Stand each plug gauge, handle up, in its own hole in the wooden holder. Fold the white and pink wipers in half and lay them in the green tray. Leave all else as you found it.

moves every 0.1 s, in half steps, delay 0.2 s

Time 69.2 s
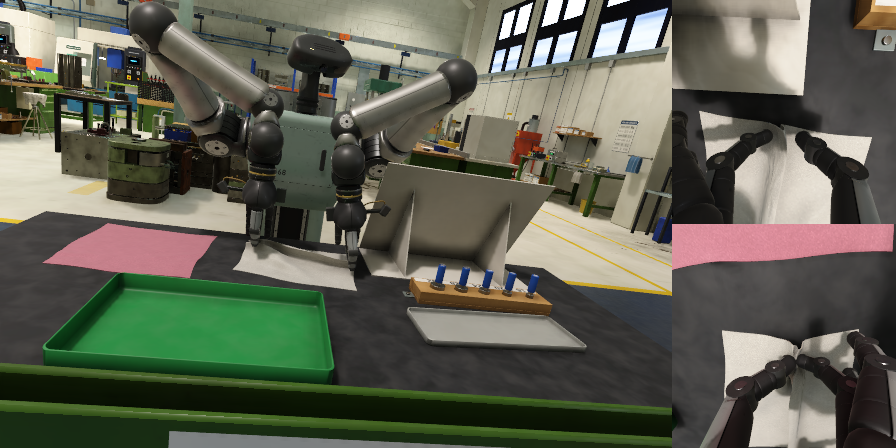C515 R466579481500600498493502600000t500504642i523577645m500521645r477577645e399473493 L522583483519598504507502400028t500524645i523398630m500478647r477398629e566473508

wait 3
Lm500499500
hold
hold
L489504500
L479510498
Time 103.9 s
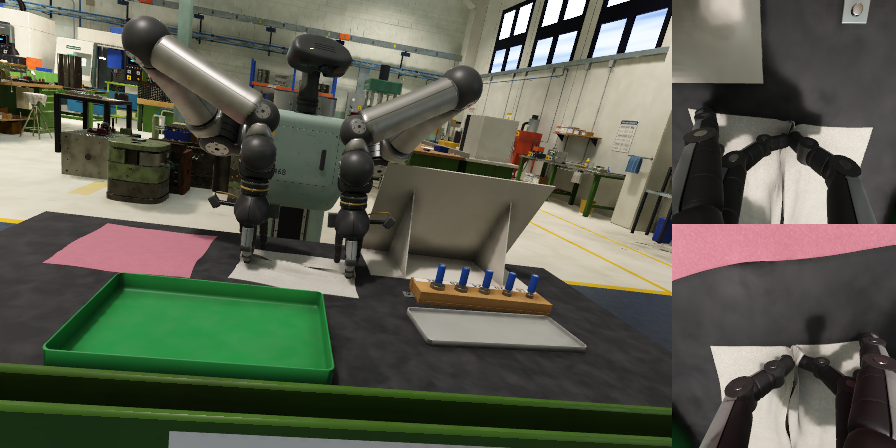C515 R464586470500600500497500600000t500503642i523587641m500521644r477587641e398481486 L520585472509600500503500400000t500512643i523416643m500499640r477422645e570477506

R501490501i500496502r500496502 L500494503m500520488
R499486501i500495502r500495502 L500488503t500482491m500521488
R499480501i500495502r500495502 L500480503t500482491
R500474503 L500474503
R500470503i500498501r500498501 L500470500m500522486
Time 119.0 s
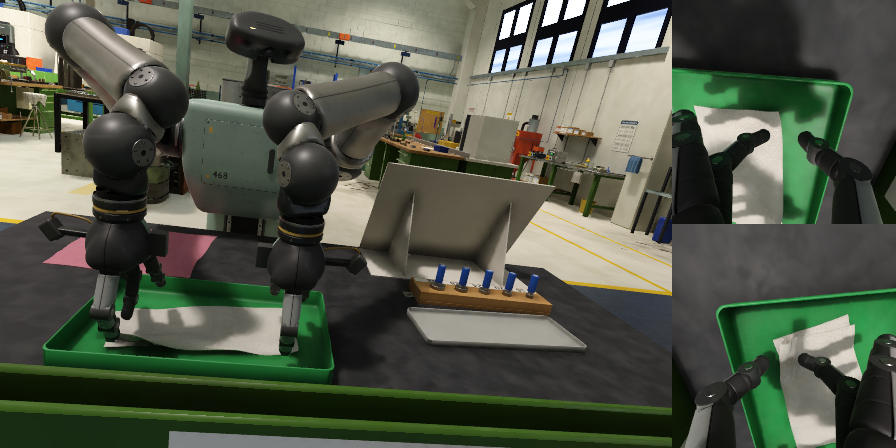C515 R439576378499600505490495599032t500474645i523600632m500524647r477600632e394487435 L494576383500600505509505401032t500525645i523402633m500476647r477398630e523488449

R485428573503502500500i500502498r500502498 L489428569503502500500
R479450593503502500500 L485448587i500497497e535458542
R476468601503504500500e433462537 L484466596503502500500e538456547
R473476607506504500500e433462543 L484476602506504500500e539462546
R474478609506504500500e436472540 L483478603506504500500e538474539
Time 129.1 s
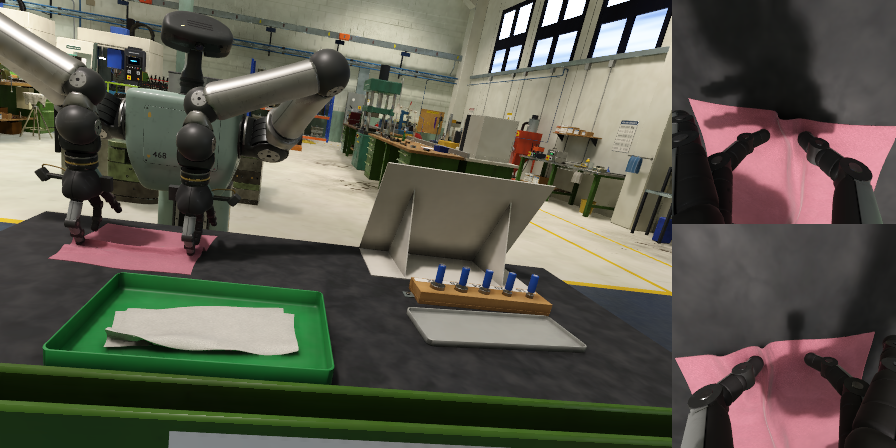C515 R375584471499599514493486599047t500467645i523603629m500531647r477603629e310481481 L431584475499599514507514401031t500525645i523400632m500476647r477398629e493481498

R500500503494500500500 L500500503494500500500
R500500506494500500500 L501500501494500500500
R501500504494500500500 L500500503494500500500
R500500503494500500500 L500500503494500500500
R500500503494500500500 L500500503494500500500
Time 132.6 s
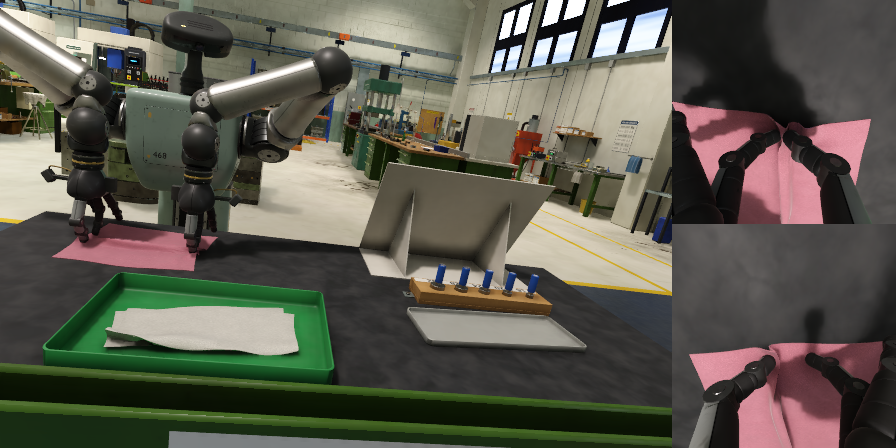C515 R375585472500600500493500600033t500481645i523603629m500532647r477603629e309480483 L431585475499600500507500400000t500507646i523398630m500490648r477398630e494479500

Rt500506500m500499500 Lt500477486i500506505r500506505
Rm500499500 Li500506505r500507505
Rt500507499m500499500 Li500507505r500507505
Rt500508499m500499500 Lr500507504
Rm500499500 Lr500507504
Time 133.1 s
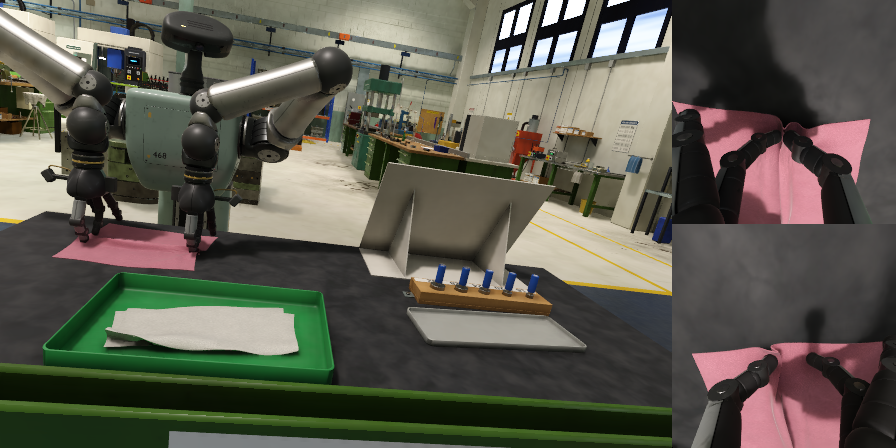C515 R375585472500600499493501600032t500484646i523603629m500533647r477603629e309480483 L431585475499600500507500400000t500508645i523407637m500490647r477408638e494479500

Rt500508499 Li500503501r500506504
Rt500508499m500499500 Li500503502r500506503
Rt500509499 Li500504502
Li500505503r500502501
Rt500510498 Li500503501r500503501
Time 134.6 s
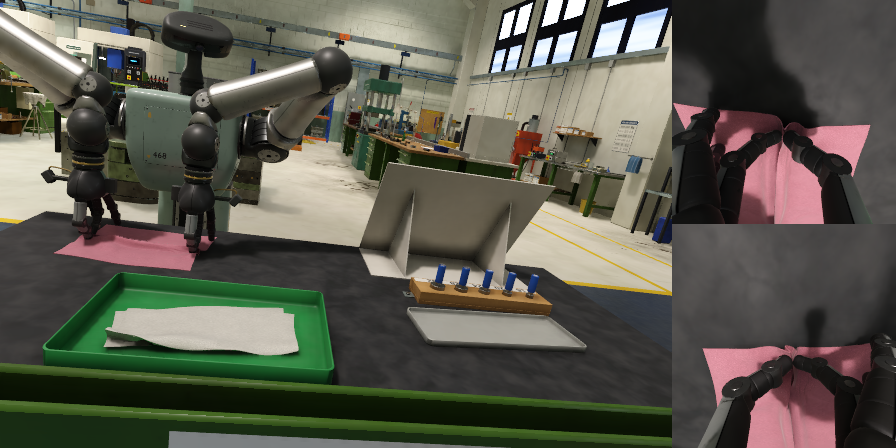C515 R375586472500600500494500600000t500501642i523594636m500518643r477594636e309480483 L431585475499600500507500400000t500508645i523422645m500491647r477423645e494479500

R500496503i500493504r500493504 L500494503
R500490503i500493504r500493504 L500488503
R500484503i500493504r500493504 L500484500
R500480503i500493503m500473488r500493503 L499482501
R500470503 L499474501
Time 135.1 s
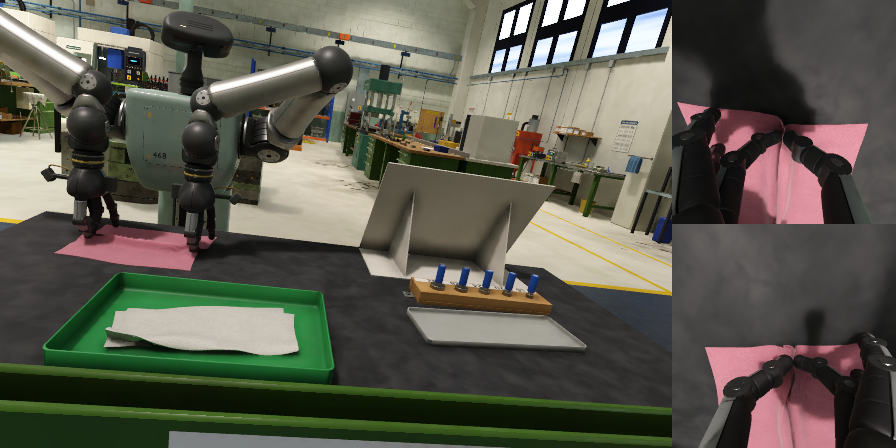C515 R375585472500600500493500600000t500501643i523584642m500518643r477584642e309480483 L431584475500600500507500400000t500508645i523423645m500491647r477423645e494479501

R501466501 L499470501
R500476503i500499501r500499501 L500480503
hold
hold
hold
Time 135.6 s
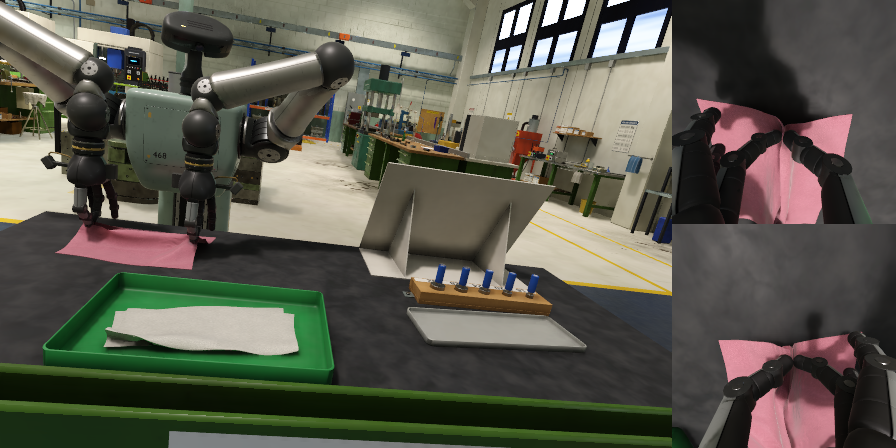C515 R375578472500600500493500600000t500501643i523578645m500518643r477578645e308477486 L431578475499600500507500400000t500508645i523423645m500491647r477423645e495476504

hold
hold
R500480503 L500480503
R501458501 L500458500
R501436501e494472528 L500436503e498468530
R500422503e494466537 L500422503
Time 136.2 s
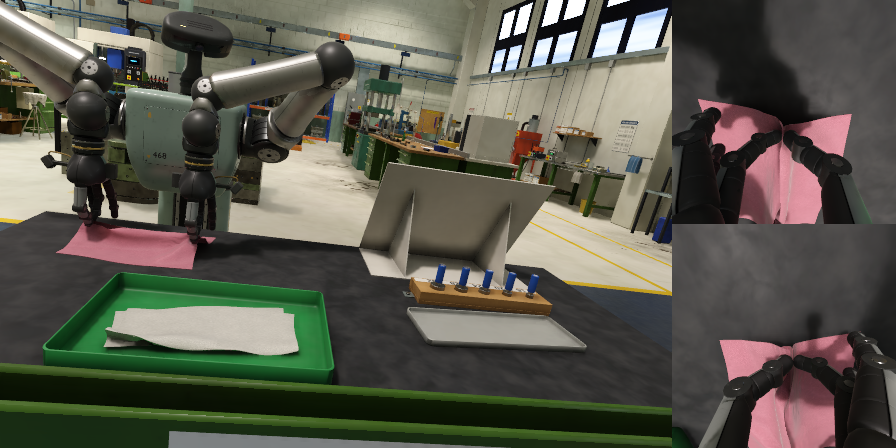C515 R375577472500600500493500600000t500501643i523578645m500518643r477578645e307476487 L431577475499600500507500400000t500508645i523423645m500491647r477423645e495475504

R500412503e494464540 L500412503
R500408500e498466538 L500408500
R503408497e504466538 L500408500
R504410496503500500500e514466534 L503410497501498499500
R512414486504498501500e528466526 L509416492503498500500
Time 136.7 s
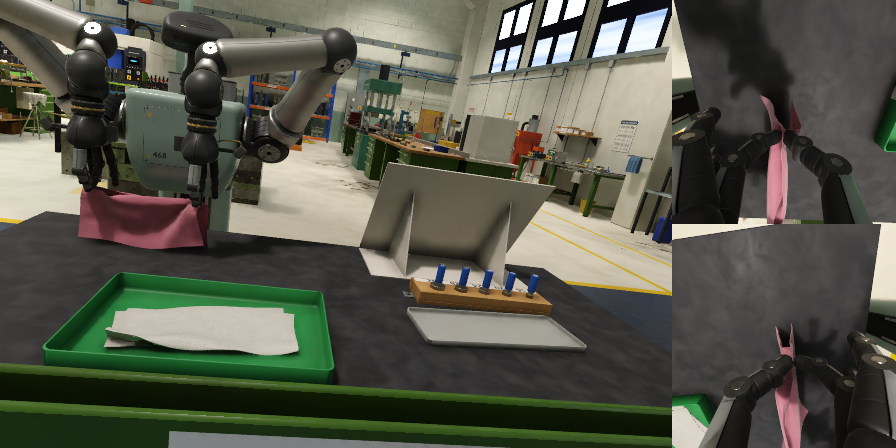C515 R375556472500600500493500600000t500501643i523578645m500518643r477578645e305467497 L431556475499600500507500400000t500508645i523423645m500491647r477423645e495466515

R520426478506496500500e548462523 L514428486506498500500
R524452471506498500500e555464519 L519452482507496499500e473476518
R523476472504498501500e549478505 L519476482506496500500e473478515
R513492485e531492498 L511490489e484488510
R504498496
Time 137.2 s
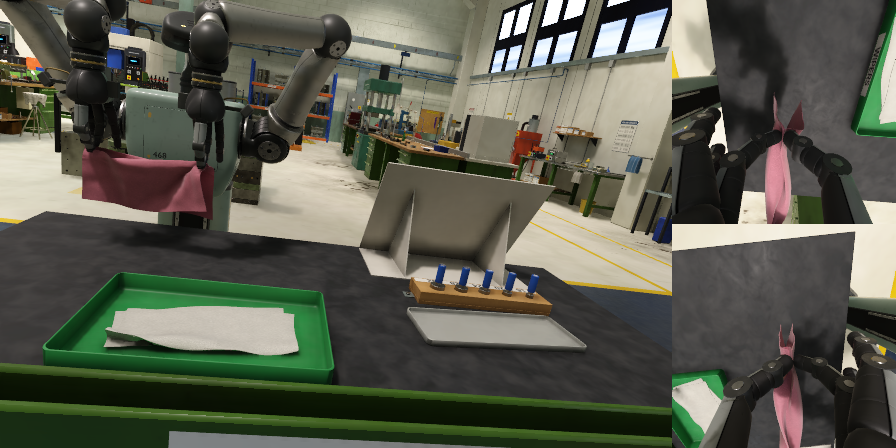C515 R379535467500600504492496600000t500501643i523578645m500518643r477578645e313457505 L434535472499600504509504400000t500508645i523423645m500491647r477423645e490458523

hold
hold
hold
hold
hold
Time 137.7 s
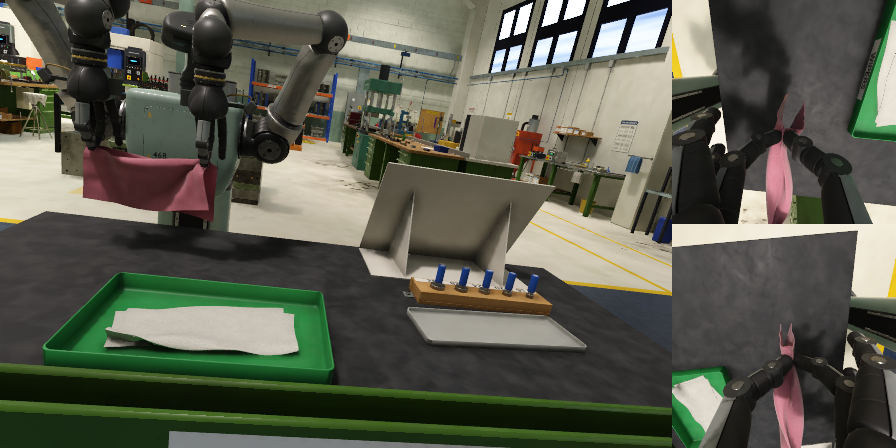C515 R381534465499600505491495599000t500501643i523578645m500518643r477578645e317456505 L436534470499600505510505401000t500508645i523423645m500491647r477423645e488456524

hold
hold
hold
hold
hold
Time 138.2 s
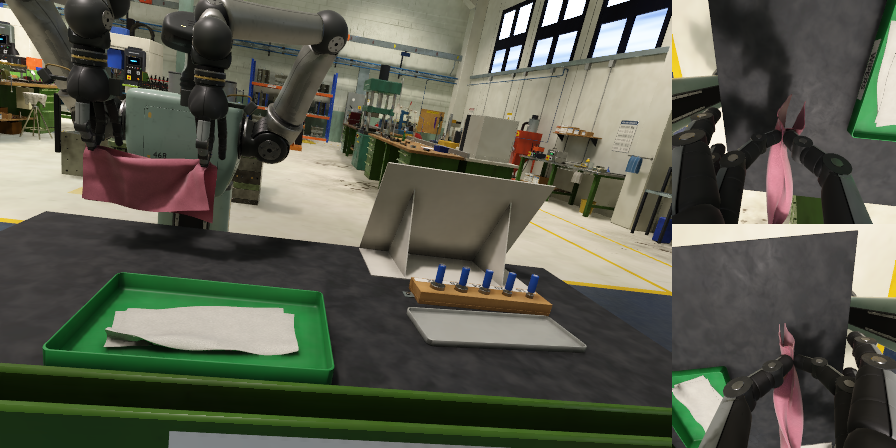C515 R381534465499600505491495599000t500501643i523578645m500518643r477578645e317456505 L436534470499600505510505401000t500508645i523423645m500491647r477423645e488456524

hold
hold
hold
hold
hold
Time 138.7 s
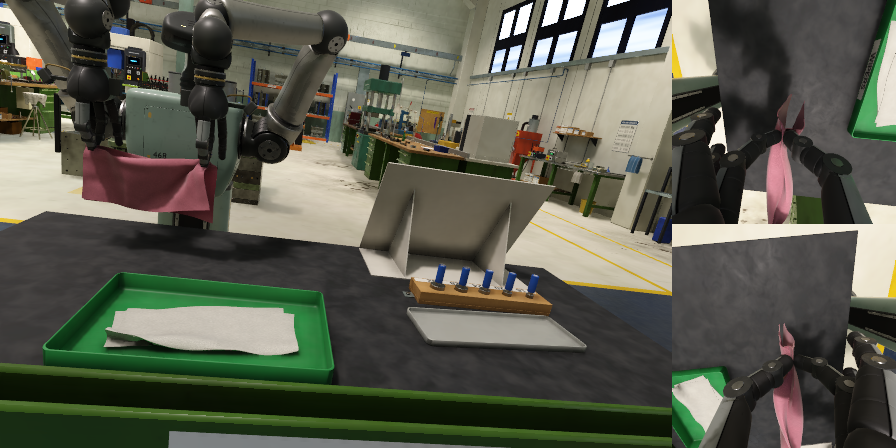C515 R381534465499600505491495599000t500501643i523578645m500518643r477578645e317456505 L436534470499600505510505401000t500508645i523423645m500491647r477423645e488456524

hold
hold
hold
hold
B503504500
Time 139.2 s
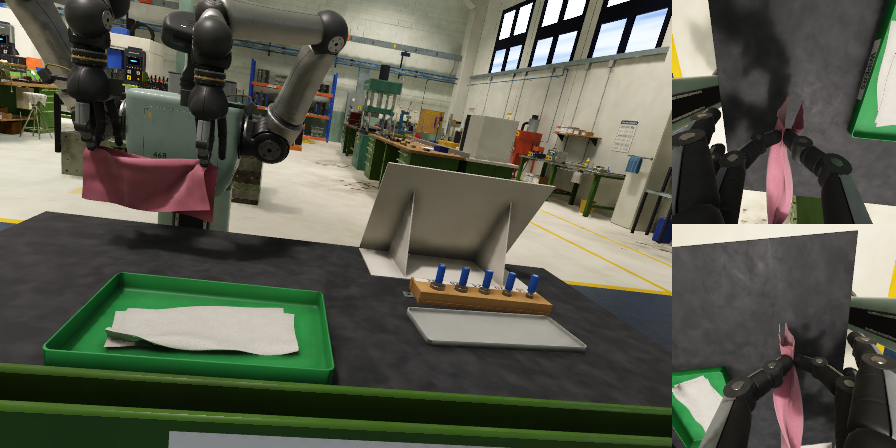C515 R381534465499600505491495599000t500501643i523578645m500518643r477578645e317456505 L436534470499600505510505401000t500508645i523423645m500491647r477423645e488456524

B510512500
B519521500
B528530500
R510500496501500501500 L510502496501500501500 B534537500
B539543499
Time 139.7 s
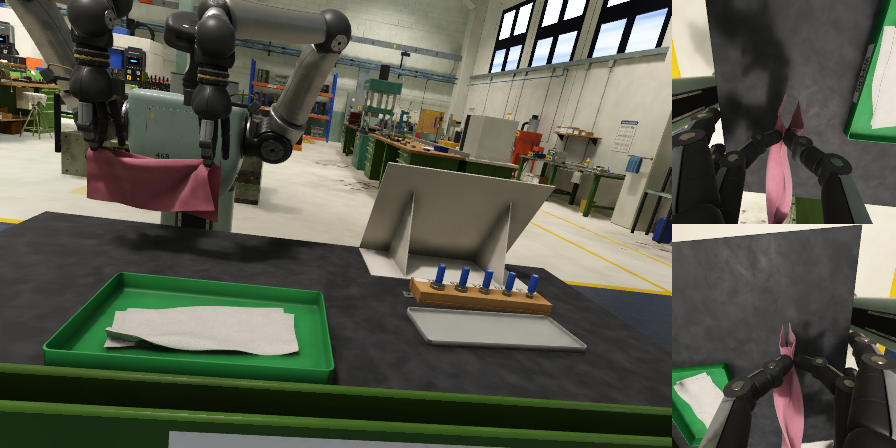C515 R385534462500600504491496599000t500501643i523578645m500518643r477578645e322456501 L440534467500600504510504401000t500508645i523423645m500491647r477423645e493456521

B541546499
B542548500
R499498504 B541546500
B538542500
B534537500
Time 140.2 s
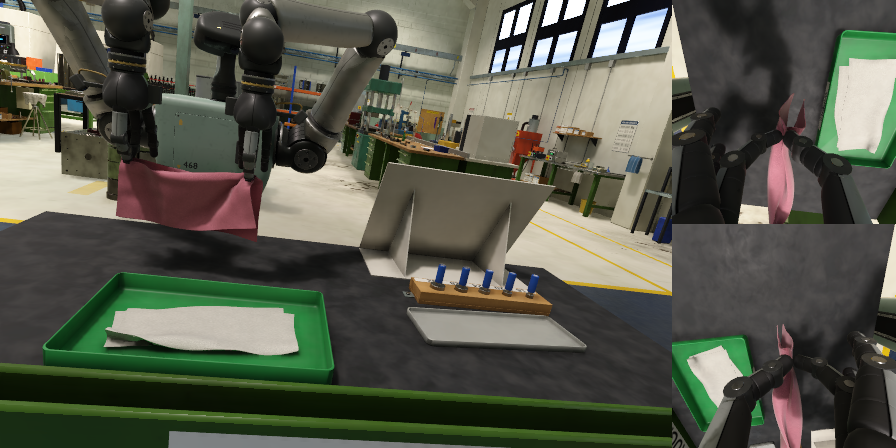C515 R411534443499600505491495599000t500501643i523578645m500518643r477578645e348456483 L466534448499600505509505401000t500508645i523423645m500491647r477423645e519456502

B527531500
B520523500
L494498506 B511512500
hold
hold
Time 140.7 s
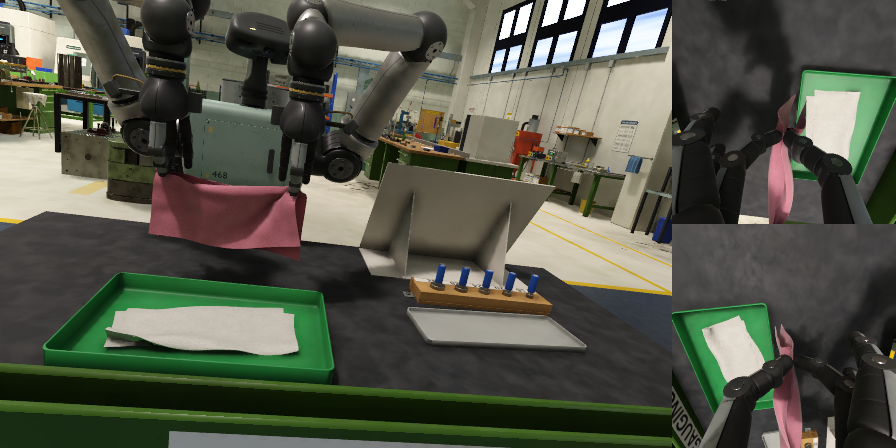C515 R433534428499600505491495599000t500501643i523578645m500518643r477578645e368456469 L487535433499600505509505401000t500508645i523423645m500491647r477423645e539456488

hold
R503500500
hold
hold
hold
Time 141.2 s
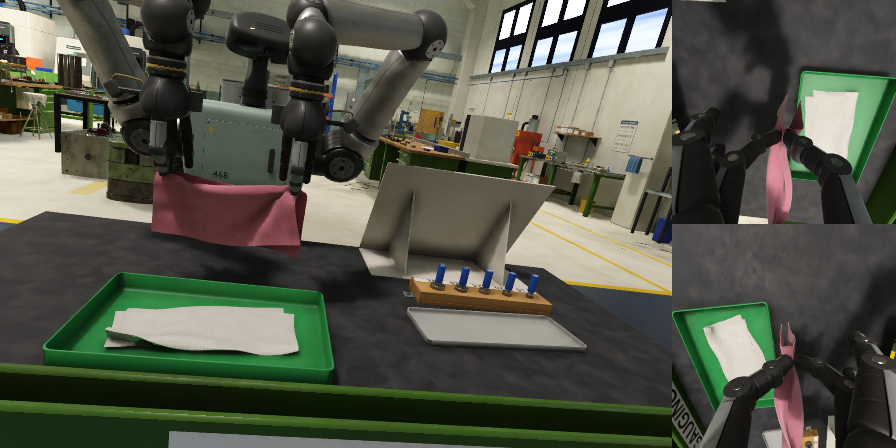C515 R432534428499600505491495599000t500501643i523578645m500518643r477578645e369456468 L487534433499600505509505401000t500508645i523423645m500491647r477423645e540456487

hold
hold
hold
hold
hold
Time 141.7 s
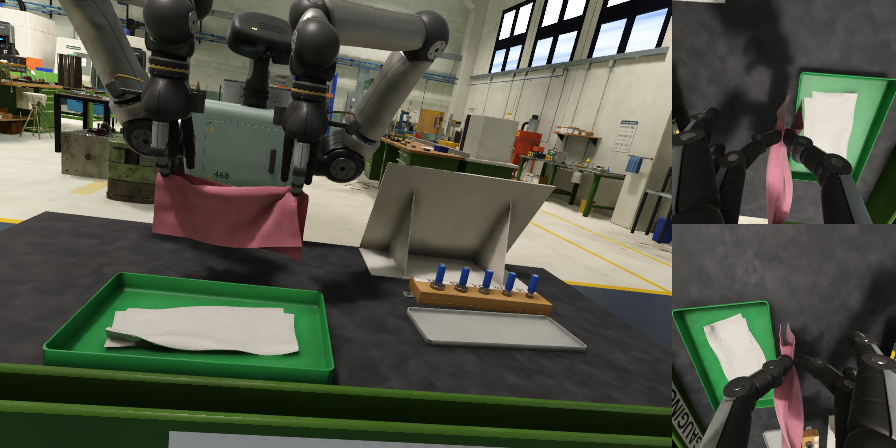C515 R433534428499600505491495599000t500501643i523578645m500518643r477578645e369456468 L487534433499600505509505401000t500508645i523423645m500491647r477423645e540456487

hold
hold
hold
hold
hold
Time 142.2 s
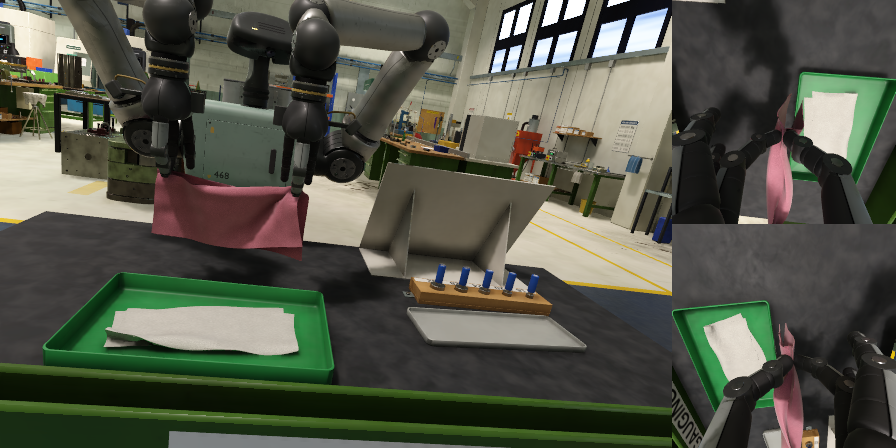C515 R433534428499600505491495599000t500501643i523578645m500518643r477578645e369456468 L487534433499600505509505401000t500508645i523423645m500491647r477423645e540456487

R503522503 L503520503
R506546503 L504544504
R507564499 L507564499
R509572492 L509572492
R506570477 L507570479
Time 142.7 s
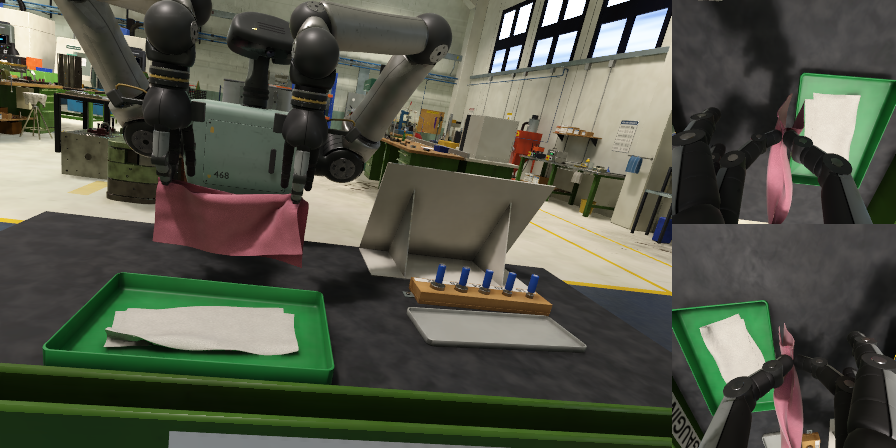C515 R433539428499600505491495599000t500501643i523578645m500518643r477578645e368458465 L488539433499600505509505401000t500508645i523423645m500491647r477423645e542458485

R506560463 L506560463
R505550451e526520466 L506550452e478520460
R505540445 L505540445499500499500
R504534443 L505534445499500499500
R502532445 L505534445
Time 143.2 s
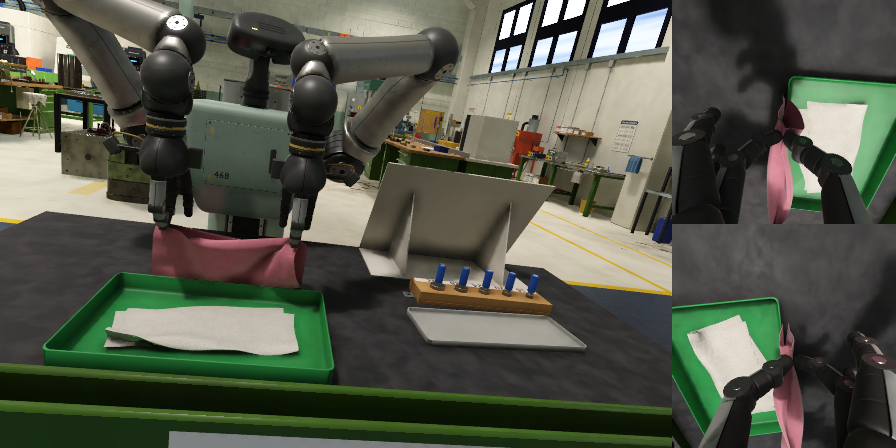C515 R436557420499600506491494599000t500501643i523578645m500518643r477578645e372466454 L490557425499600506509506401000t500508645i523423645m500491647r477423645e543466475

R504532446 L505534445
R505532448 L505532448
R504532449 L502530451e481534460
R502528453 L503528455e484538460
R503528455 L505528456
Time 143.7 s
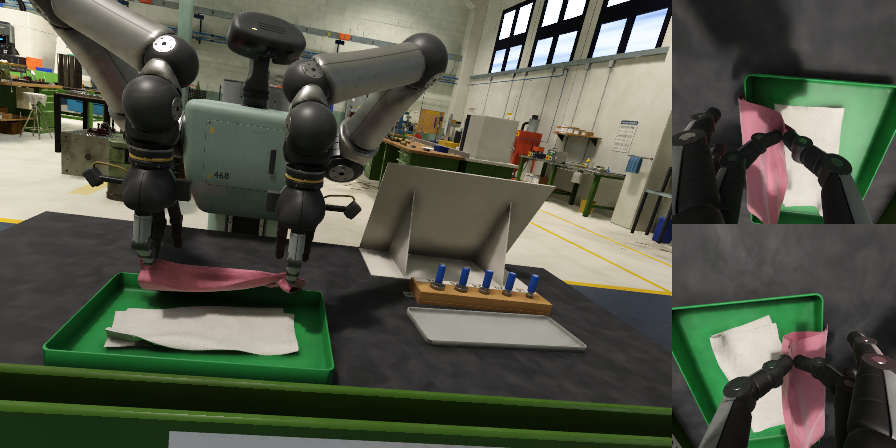C515 R437567404499600506491494599000t500501643i523578645m500518643r477578645e380472446 L492567409500600505509505401000t500508645i523423645m500491647r477423645e536472464

R503526458e523538469 L503528458
R503526460e522540471 L502526459e476534467
R502526462e523538472 L502524459e482540467
R502524462e524538473 L503524463
R503522463e526536478 L503524466
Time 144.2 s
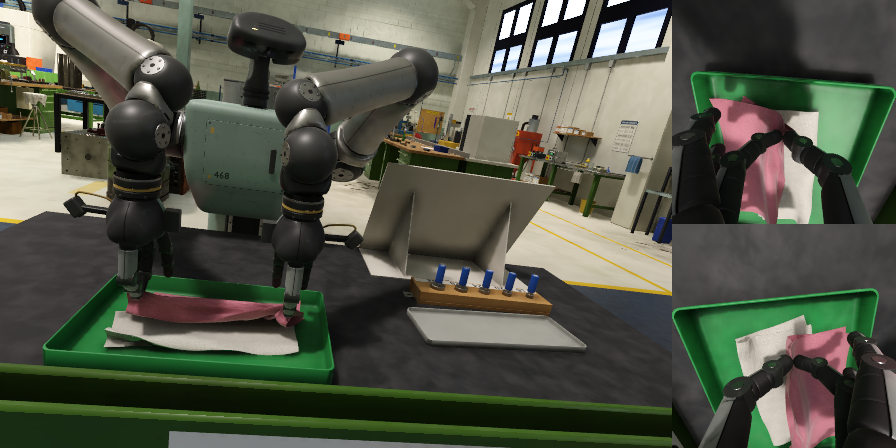C515 R438575391500600506491494599000t500501643i523578645m500518643r477578645e386480439 L493575396500600505509505401000t500508645i523423645m500491647r477423645e532480456

R502520467 L502522467
R502518473 L500518472
R502510484 L502510484
hold
hold
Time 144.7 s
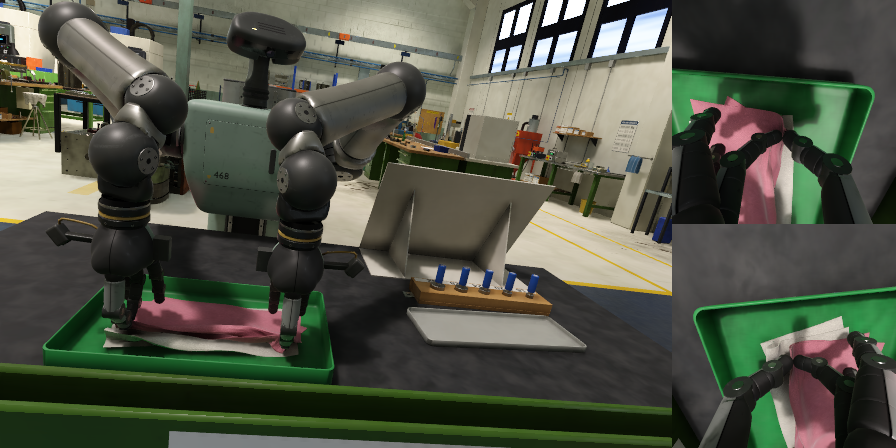C515 R439581381500600505491495599000t500501643i523578645m500518643r477578645e392488435 L494581386500600505509505401000t500508645i523423645m500491647r477423645e526488450

hold
hold
R499500501
hold
R499500501
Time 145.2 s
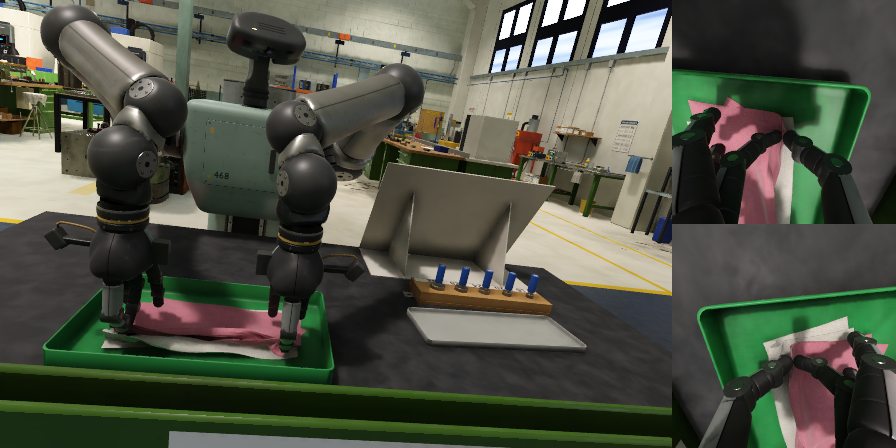C515 R439582380500600505491495599000t500501643i523578645m500518643r477578645e393488434 L494581385500600505509505401000t500508645i523423645m500491647r477423645e526488449

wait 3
R500498497t500516490i500502499m500476490r500502499 L500498497t500480488i500497499m500534479r500497499
R500498494t500499497i500512494m500487496r500512494 L502498493t500495495i500488494m500516491r500488493
R500500497t500480502i500518489m500501502r500518489 Lt500512499i500481489m500494498r500481488
Rt500474502i500518488m500506503r500518488 L500500500t500517500i500482488m500485500r500484490
Rt500473502i500515489m500510504r500515489 Lt500519501i500487491m500482501r500487491
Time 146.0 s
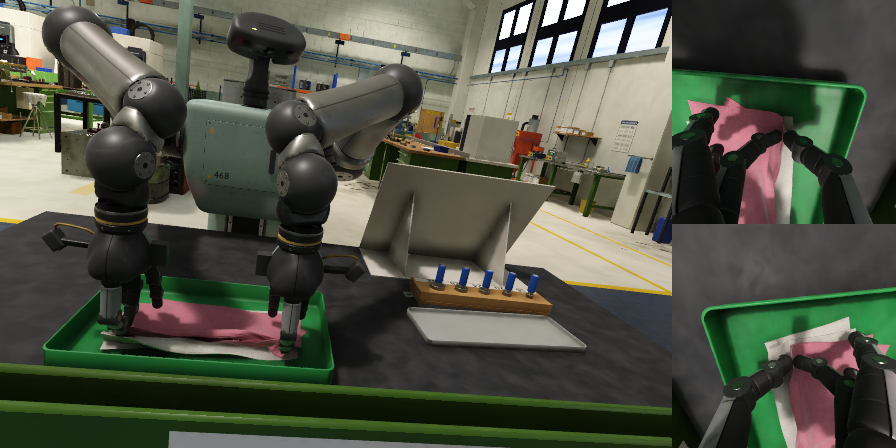C515 R439582379500600505491495599000t500500643i523581644m500518643r477581644e393489434 L494581384500600505509505401000t500508645i523419644m500491647r477419644e525488449

R499494501t500485501m500507502 L499494501t500513501i500491493m500487501r500492494
R499476499 L499478499t500505500m500495500r500494495
R500456497t500499500i500502498r500502498 L500456497t500501500
R501432504 L500432506i500499499
R500416517 L498414518
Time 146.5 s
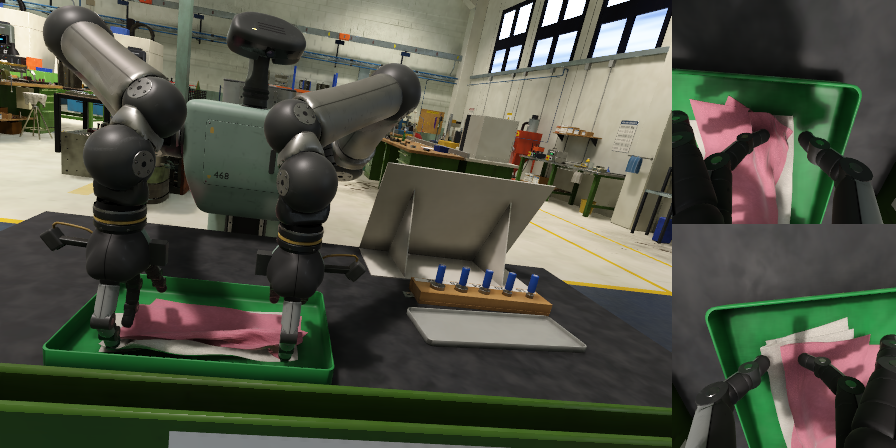C515 R439580378500600505491495599032t500474645i523602630m500524647r477602630e394488435 L494580384500600505509505401033t500526645i523398630m500476646r477400631e524488449

R497408542 L497408542r500499499
R493414568t500499500m500502500 L495414566t500502500m500498500
R492430586t500495500m500505500 L493430585t500505500m500495500
R493444596t500492500m500508500e451448547 L493444596t500509500m500491500e542450557
R493452599t500489500m500510500e455448552 L493452599t500511500m500489500e537448561
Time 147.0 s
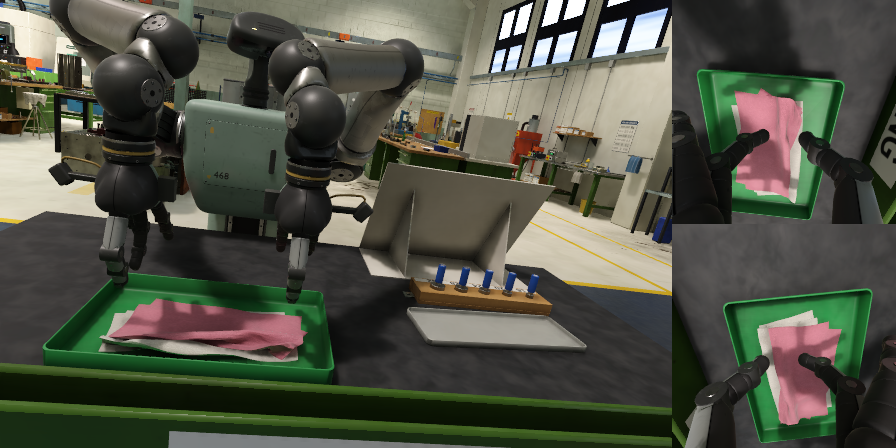C515 R438559386500600505491495599033t500474645i523602629m500524647r477602629e391476442 L493559391500600505509505401033t500526645i523399630m500475646r477398629e526475458

R493456593t500488500m500512500e458462543 L493456593t500512500m500488500e533462554
R495466575t500487500m500512500e466478531 L493464573t500513500m500488500e528478540
R495478549t500487500m500512500 L495476549t500513500m500488500
R498488524t500487500m500512500 L497488525t500513500m500488500
Rt500487500m500512500 Lt500513500m500488500
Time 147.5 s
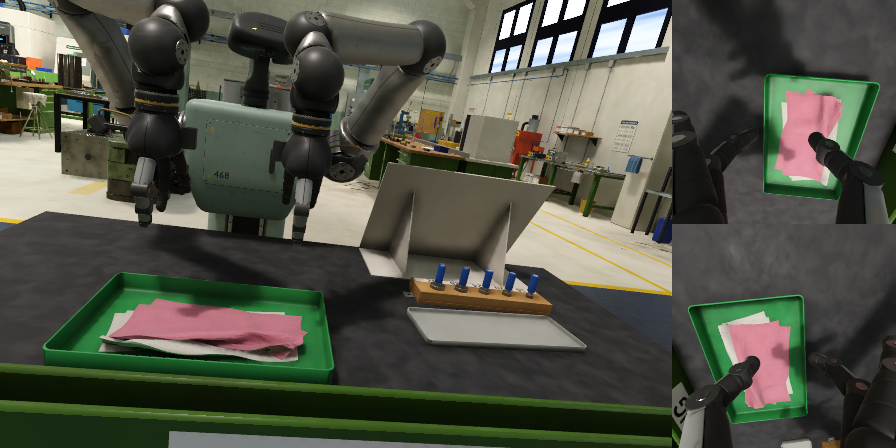C515 R436546410499600504491496600059t500461645i523602629m500538647r477602629e377464455 L491546416500600504509504401061t500539645i523399630m500461647r477397629e537464473

Rt500487500m500512500 Lt500513500m500488500
Rt500486500m500512500 Lt500514500m500488500
Rt500487499m500512499 Lt500513500m500488500
Rt500487499m500512499 Lt500512500m500488500
R500498503t500490500m500512499 Lt500510500m500488500
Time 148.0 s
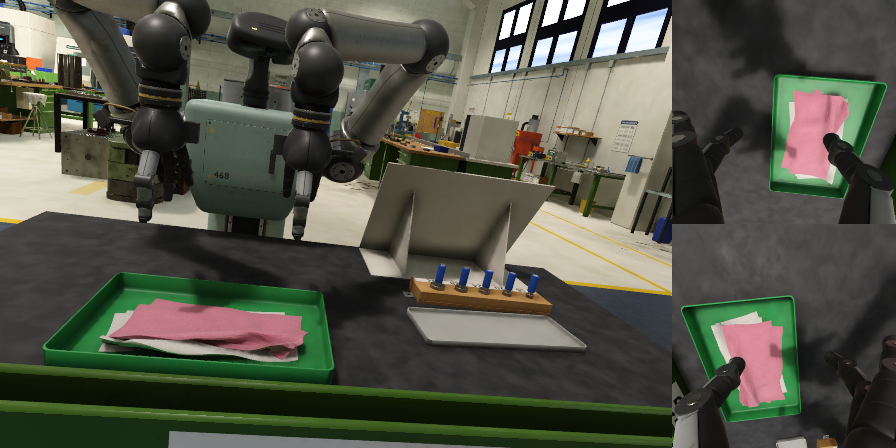C515 R436545413499600505491495599095t500443646i523602629m500556647r477602629e375463456 L491545418500600505509505401097t500557645i523399630m500443647r477397629e538463475

R501498504t500490501m500511500 L500500503t500511500m500490500
hold
L499498504m500498500
Rt500497499 Lt500502499
hold
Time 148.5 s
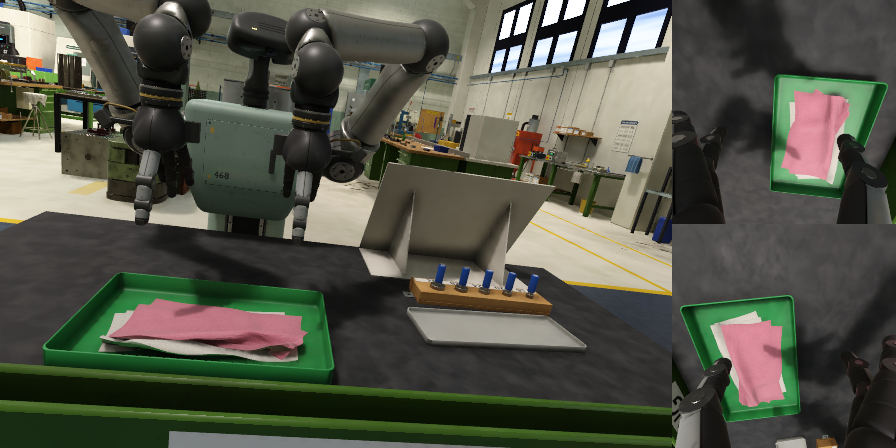C515 R436545413499600505491495599126t500427646i523602629m500574646r477602629e375463456 L491545419500600505509505401126t500574646i523399630m500426647r477397629e538463475

L500504497t500497500m500504500
R499498501 L502512490t500493500m500507500
L503520483t500490500m500510500
L502522482t500489499m500510499
R500498503 L500522483497500500500t500491499m500510499
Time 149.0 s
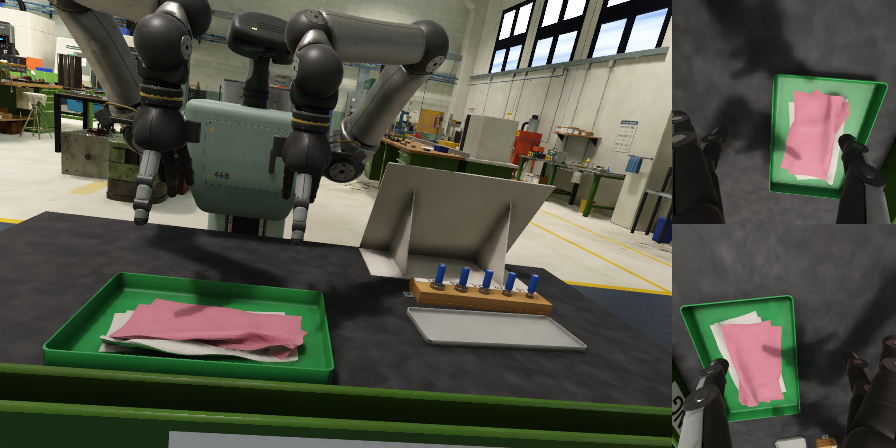C515 R436545414499600505491495599126t500425645i523602629m500574647r477602629e375463456 L491546418500600505509505401125t500573645i523399630m500430647r477397629e538464474

L500520483t500492499m500510499
L502520484t500494500m500511500
L503520483t500494500m500511500
L502520482t500493500m500512500
L502520482497500500500t500492500m500512500
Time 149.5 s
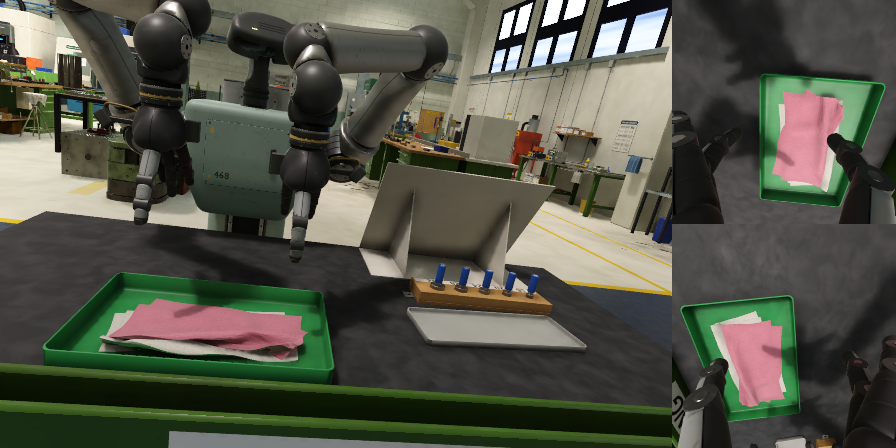C515 R436545414499600505491495599126t500425645i523602629m500574647r477602629e375463456 L491552412500600504509504401096t500559645i523399630m500446646r477397629e537467470

L503520483t500492500m500512500
L503520483t500491500m500512500
L502522484t500491500m500505500
L500522483t500491500m500505500
L502520482497500500500t500491500m500504500
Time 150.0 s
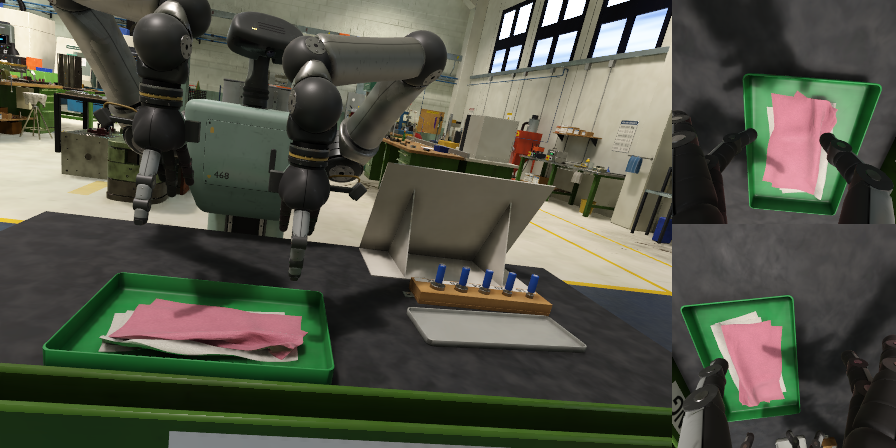C515 R436545413499600505491495599126t500425645i523602629m500574647r477602629e375463456 L492558407500600503509503400069t500550645i523399630m500463646r477397629e536470466

L502520482t500491500
L502520484t500490500m500502500
L502520484t500497499i500499499m500506499r500501501
L503520483t500491498i500501501m500516496r500504503
L502522482497500500500t500498500i500499498m500499500r500499500
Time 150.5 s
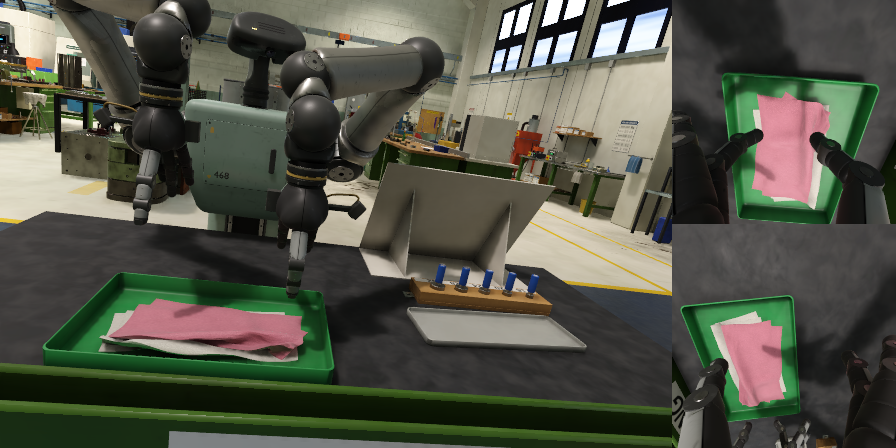C515 R436545413499600505491495599126t500425645i523602629m500574647r477602629e375463456 L493564401500600502509502400052t500538645i523399630m500469647r477397629e535474462

L502520482t500497500i500498498m500495501r500499499
L502520484
L502520484
L502520482i500496496
L502520482497500500500
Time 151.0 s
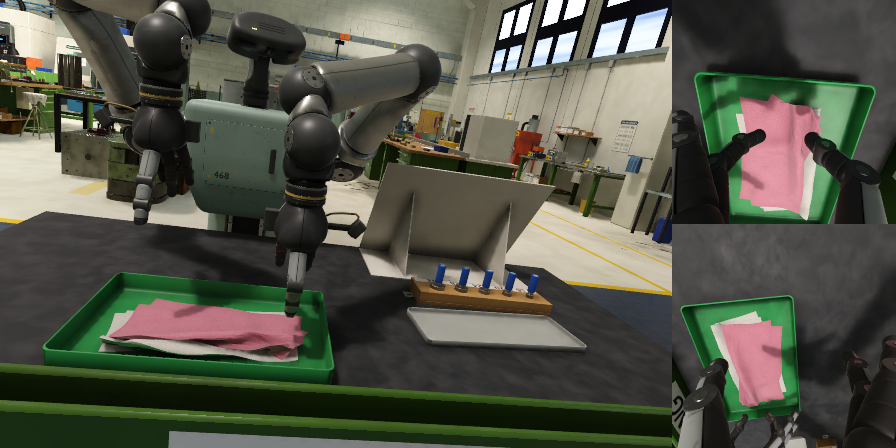C515 R436545413499600505491495599126t500425645i523602629m500574647r477602629e375463456 L493570396500600501509501400045t500533645i523400632m500470646r477398629e533478458

L502520484e496524482
L502514487e496522484
L501506496e496514490
hold
hold
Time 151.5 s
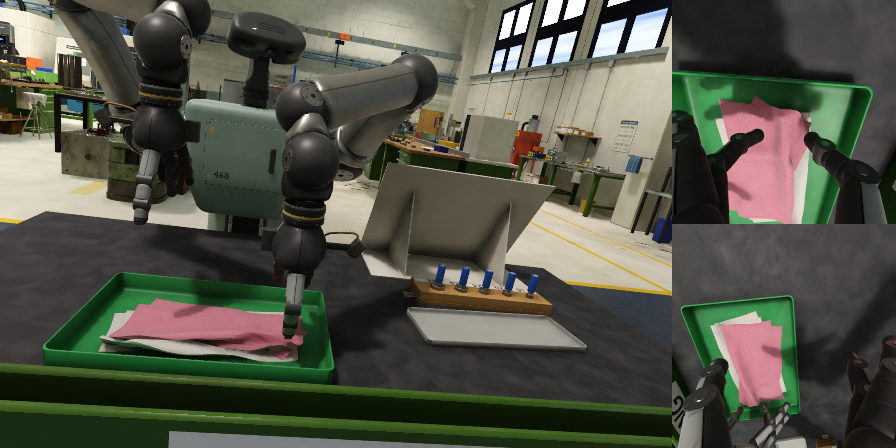C515 R436545413499600505491495599126t500425645i523602629m500574647r477602629e375463456 L494576391500600500509500400046t500532645i523400631m500469646r477398629e532483454

Lt500497500i500497498m500503500
Li500498498m500506499r500501501
Lt500499500i500498498m500501500r500500501
Lt500498500m500503500
Lt500499500m500499500
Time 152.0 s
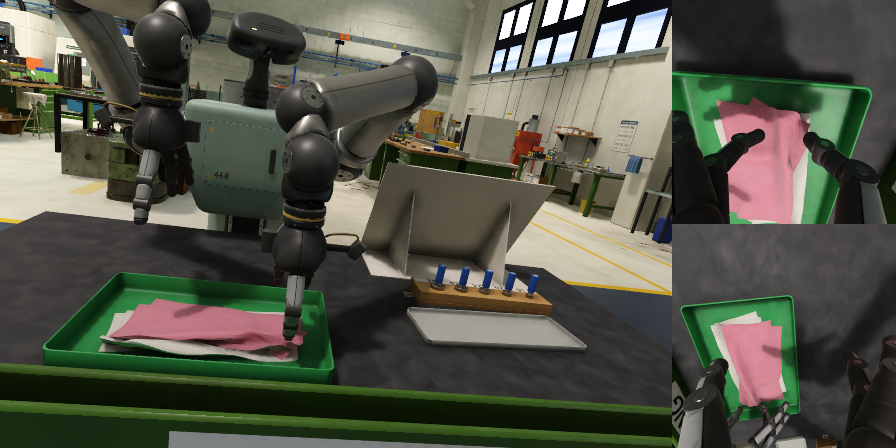C515 R436545413499600505491495599126t500425645i523602629m500574647r477602629e375463456 L494576391500600500509500400042t500531645i523399630m500471646r477398629e532483454

hold
Lm500499500
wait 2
L497508503
L494518503
L494524503
L497522503
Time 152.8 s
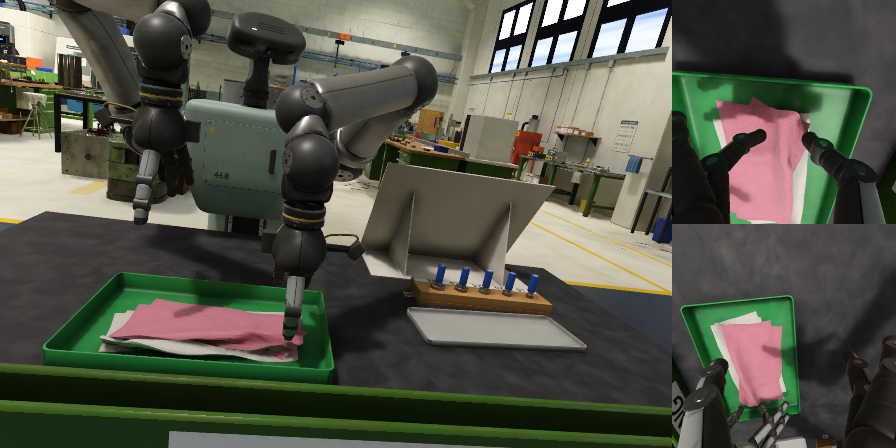C515 R436545413499600505491495599126t500425645i523602629m500574647r477602629e375463456 L494577391500600500509500400040t500530645i523398629m500472646r477398629e532483454

L497516503
L499510504
L500508503
L501506501
hold
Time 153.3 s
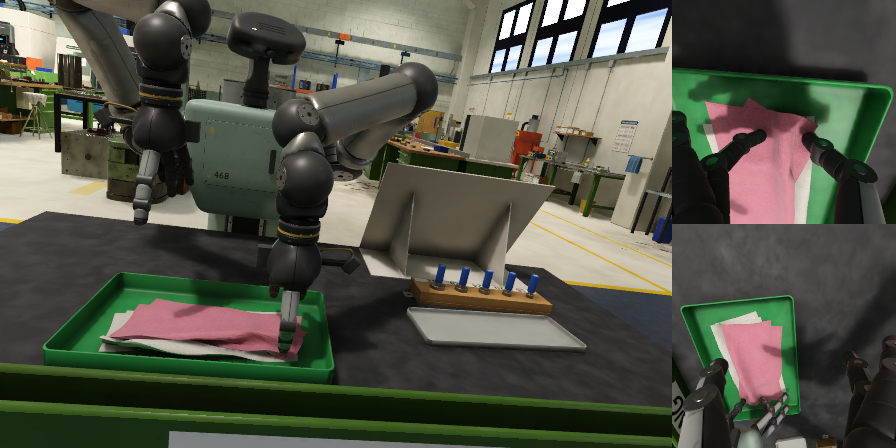C515 R436545413499600505491495599126t500425645i523602629m500574647r477602629e375463456 L493582391500600500509500400040t500530645i523398629m500472646r477398629e533486452

L499500501
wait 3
Lt500499500m500501500
Lt500496500m500504500
hold
Lt500496500m500504500
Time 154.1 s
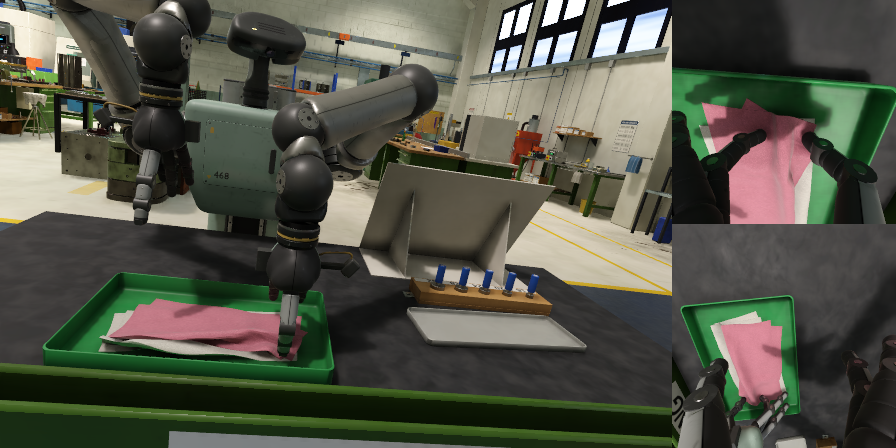C515 R436545413499600505491495599126t500425645i523602629m500574647r477602629e375463456 L493583391500600500509500400040t500530645i523398629m500472646r477398629e533487452

Lt500496500m500504500
Lt500496500m500504500
Lt500496500m500504500
Lt500496500m500504500
Lt500496500m500504500
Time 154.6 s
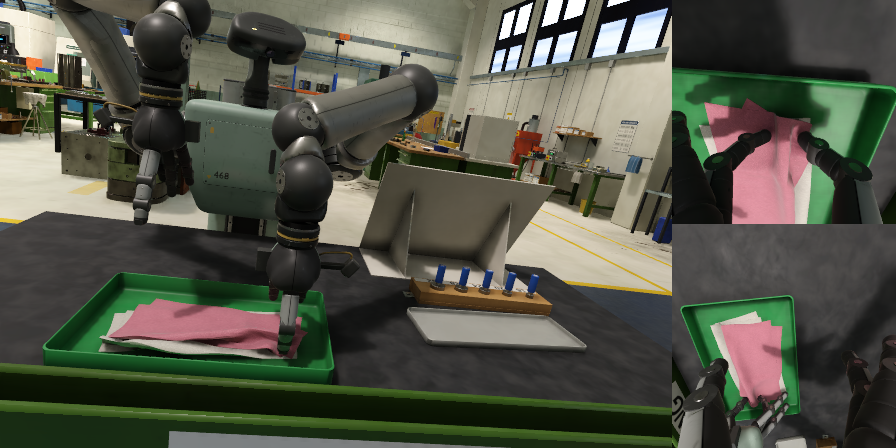C515 R436545413499600505491495599126t500425645i523602629m500574647r477602629e375463456 L493583391500600500509500400028t500524645i523398629m500478646r477398629e533487452

Lt500496500m500504500
Lt500496500m500504500
Lt500496500m500504500
Lt500496500m500504500
Lt500496500m500504500
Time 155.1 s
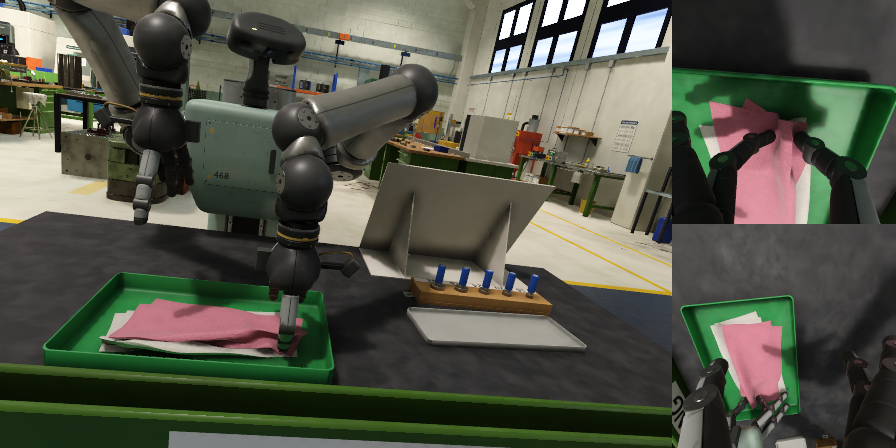C515 R436545413499600505491495599126t500425645i523602629m500574647r477602629e375463456 L493583391500600500509500400019t500520645i523398629m500483646r477398629e533487452

Lt500496500m500504500
Lt500495500m500504500
Lt500495500m500505500
Lt500495500m500505500
Lt500495500m500505500
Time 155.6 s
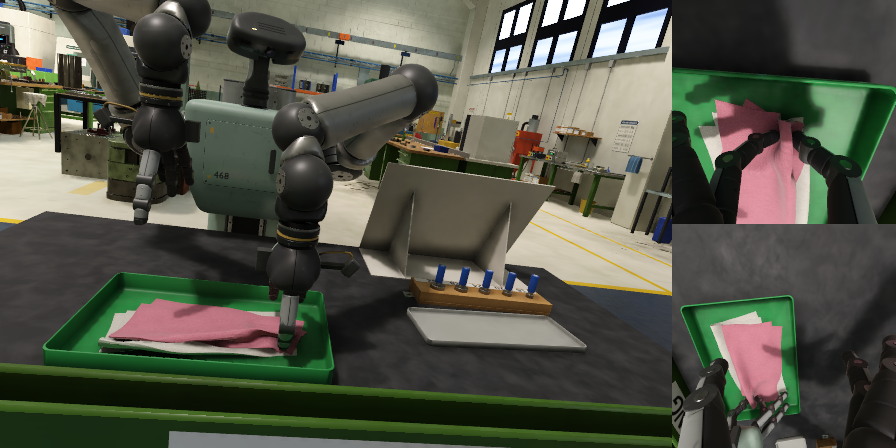C515 R436545413499600505491495599126t500425645i523602629m500574647r477602629e375463456 L493583391500600500509500400010t500515645i523398629m500488647r477398629e533487452

Lt500495500m500505500
Lt500494500m500506500
Lt500494499m500507499
Lt500494499m500507499
Lt500494498m500510496
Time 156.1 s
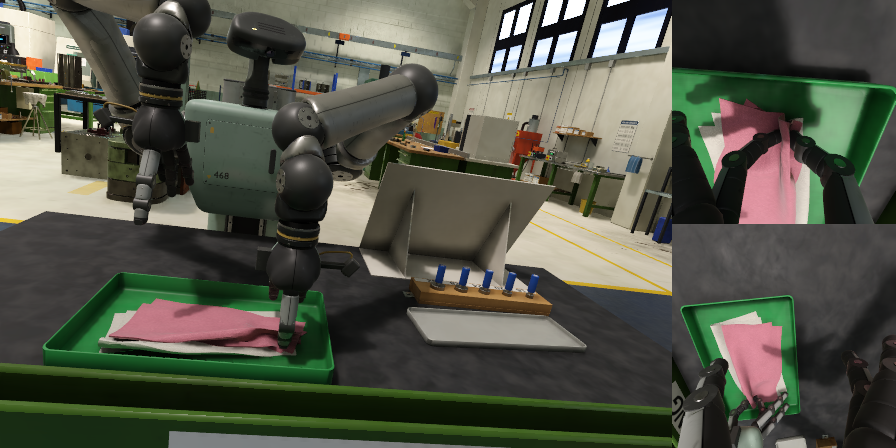C515 R436545413499600505491495599126t500425645i523602629m500574647r477602629e375463456 L493583391500600500509500400001t500510646i523398629m500492648r477398629e533487452

Lt500485493i500504504m500523488r500504503
Lt500476487i500506505m500535477r500506505
Lt500474485i500506505m500538474r500506505
Li500506505r500506505
Li500506505r500506505
Li500507505r500507505
